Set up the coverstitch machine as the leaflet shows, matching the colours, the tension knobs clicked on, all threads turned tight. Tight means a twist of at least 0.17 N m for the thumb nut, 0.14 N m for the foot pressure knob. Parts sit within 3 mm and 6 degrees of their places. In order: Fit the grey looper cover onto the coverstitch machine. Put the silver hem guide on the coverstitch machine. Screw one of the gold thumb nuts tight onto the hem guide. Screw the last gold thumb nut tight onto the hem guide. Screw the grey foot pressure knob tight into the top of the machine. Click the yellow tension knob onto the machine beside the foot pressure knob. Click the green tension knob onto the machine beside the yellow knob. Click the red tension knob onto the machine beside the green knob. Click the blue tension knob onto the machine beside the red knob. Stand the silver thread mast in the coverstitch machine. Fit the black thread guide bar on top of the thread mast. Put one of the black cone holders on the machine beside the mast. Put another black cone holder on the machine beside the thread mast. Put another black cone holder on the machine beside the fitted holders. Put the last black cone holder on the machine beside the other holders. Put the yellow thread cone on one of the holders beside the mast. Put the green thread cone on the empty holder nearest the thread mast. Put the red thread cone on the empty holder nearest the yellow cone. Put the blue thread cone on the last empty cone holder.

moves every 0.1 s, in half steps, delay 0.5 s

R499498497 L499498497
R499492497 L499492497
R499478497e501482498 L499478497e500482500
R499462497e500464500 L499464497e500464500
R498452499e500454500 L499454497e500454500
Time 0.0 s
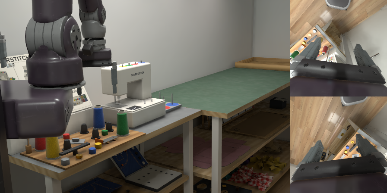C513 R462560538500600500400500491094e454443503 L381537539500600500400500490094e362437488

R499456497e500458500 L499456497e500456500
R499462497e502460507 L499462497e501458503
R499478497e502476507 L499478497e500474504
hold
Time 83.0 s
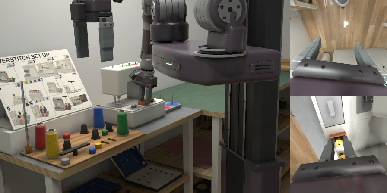C513 R495608698489599509422486561031e509494654 L469526474500600500563500423094e521425487

R498496495503462497500
R500496496503486499500
hold
hold
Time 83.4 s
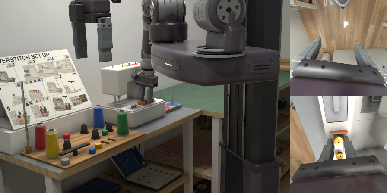C513 R496608701491599506409489540031e508496655 L469525475500600500563500423094e521425487

R501496496499502502493
R501496498499502502504
hold
hold
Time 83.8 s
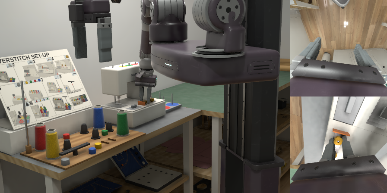C513 R496608701492599507402491517023e508496655 L469525475500600500563500423094e521425487

hold
hold
hold
hold
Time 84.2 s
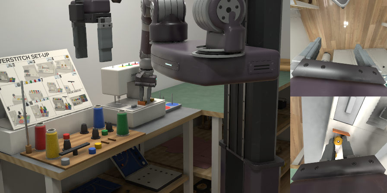C513 R496608701492599506402491517023e508496655 L469525475500600500563500423094e521425487

R501496496
hold
hold
R501494496499524502500
R502494494497546503500
R501494496496558505500
R501498498502486501500
R500498500503462497490
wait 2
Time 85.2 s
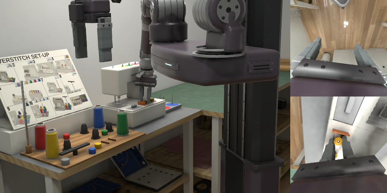C513 R496608701493599507404491528024e508495655 L469525475500600500563500423094e521425487

hold
R503498499500506504500
R504498500500512506500
hold
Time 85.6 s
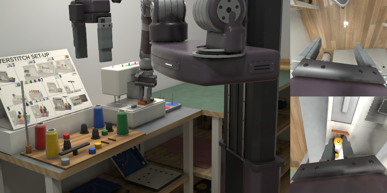C513 R496608701493600507404492527024e508496655 L469525475500600500563500423094e521425487

R504498500499506502500
hold
hold
R503498499500500500500
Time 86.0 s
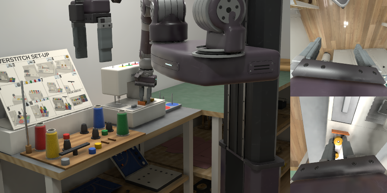C513 R496608701492599507405490529024e508496655 L469525475500600500563500423094e521425487

hold
hold
hold
R503498499500500500510
R503498499500500500508
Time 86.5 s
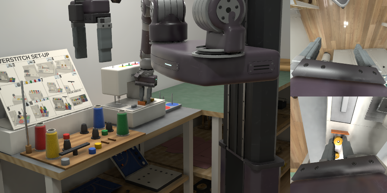C513 R496608701491599506405490531024e508496655 L469525475500600500563500423094e521425487

hold
hold
hold
hold
hold
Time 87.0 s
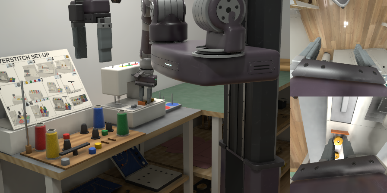C513 R496608701492599506405490531032e508496655 L469525475500600500563500422094e521425487

hold
R501498498502504501500
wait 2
R501482498
R501466496
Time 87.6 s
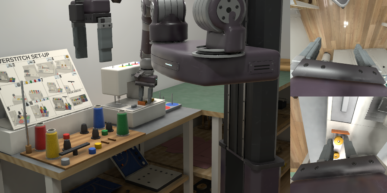C513 R496608701492599506405490531032e508496655 L469525475500600500563500423094e521425487

R499462485
R495468468500498500512
R487474450498492499500
R479480432495486496500
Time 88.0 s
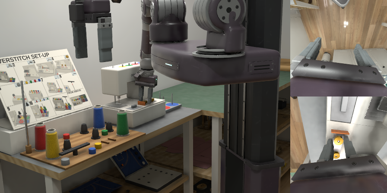C513 R496607701491599507406490532032e508494655 L469525475500600500563500423094e521425487

R467486412494478493500
R459490401493472491500
R452494396493470491500
R450496397495470492500
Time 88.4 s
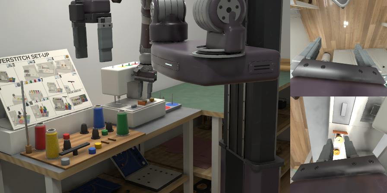C513 R495600695491599507405490530044e507486652 L469525475500600500563500423094e521425487

R448496396498470495500
R445496397499470497500
R445498397498470499500
R444498399497470501500
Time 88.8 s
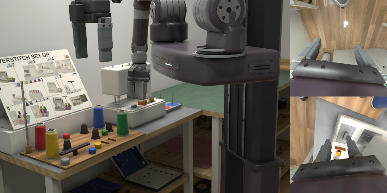C513 R486598676497600502401497512044e499478645 L469525475500600500563500423094e521425487

R444500401497470501500
R444502399497470501500
R444506399499470502500
R446510400499470502500
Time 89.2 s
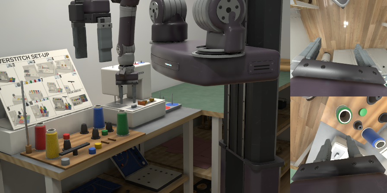C513 R475598654500600501400500491044e487474635 L469525475500600500563500423094e521425487

R446516402500470500500
R444520399500470500500
R446520402499470502500
R447522403499472502500
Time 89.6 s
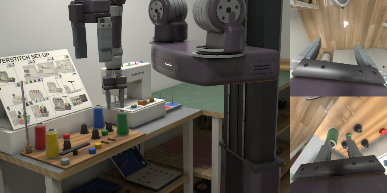C513 R463598633500600500405500469044e476473623 L469525475500600500563500423094e521425487

R447522405499474502500
R449520410500478500500
R463514430500486500500
R474508451497494501500
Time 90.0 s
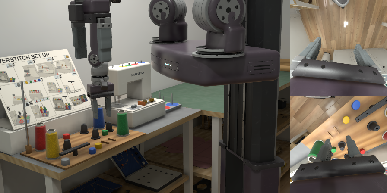C513 R451603613500600501414500450044e464477608 L469525475500600500563500423094e521425487

R488504476e498510484 Le500500500
hold
hold
hold
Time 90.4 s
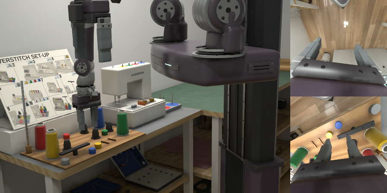C513 R441607595500600501422501437044e458482593 L468526474500600500563500423094e521424487

hold
hold
hold
hold
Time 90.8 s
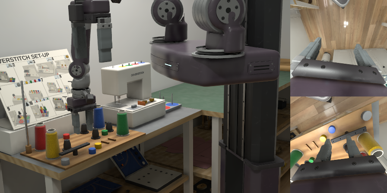C513 R440608592500600500423500437044e457483591 L469525475500600500563500423094e521424487

hold
B499497500
B494488500
B487475500
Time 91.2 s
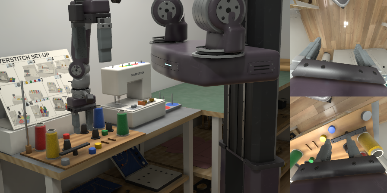C513 R440608592500600500423499437044e457483591 L469526475500600500563500423094e521425487

R503500508 B481462500
B477453499
B473447499
B472445499
B473446500
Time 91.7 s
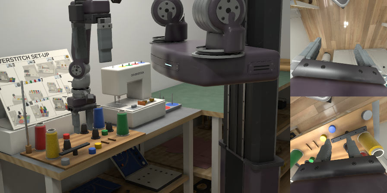C513 R440607594500600500423500437044e459483596 L469526476500600501563500423094e522424493

B477453500
B481461500
B487473499
B493487499
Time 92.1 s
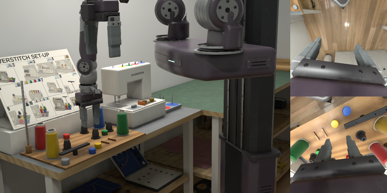C513 R445608619500600499422499437044e463483620 L474525501500600500563500422094e527424517

hold
hold
hold
hold
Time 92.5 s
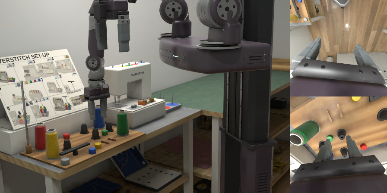C513 R449608639499600499423499437044e466483638 L477525522500600500563500422094e530425535

hold
hold
hold
hold
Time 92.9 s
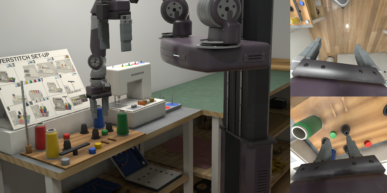C513 R449607640500600500422500437044e467483639 L478526522500600500563500422094e530425536

hold
hold
R494500476
R486502452500498500500
